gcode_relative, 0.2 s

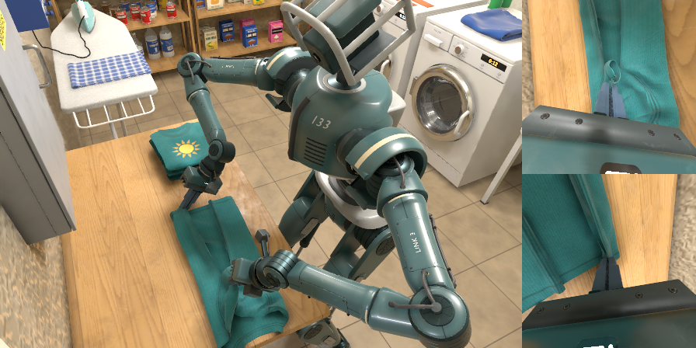R 419 -166 45, 61 0 -79, 79 -1 61, 2. L 382 162 76, 30 -54 -79, -79 32 -52, 3. Base. Camera 548 682 928, -30 -67 -68, -91 41 0

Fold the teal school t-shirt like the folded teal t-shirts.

T1 G91 G1 X-2.7 Y0.0 Z-2.8 A0.1 B-0.9 C0.0 S0.9
T2 G91 G1 X-6.9 Y-0.5 Z-6.5 A1.1 B-2.8 C-1.3 S1.8
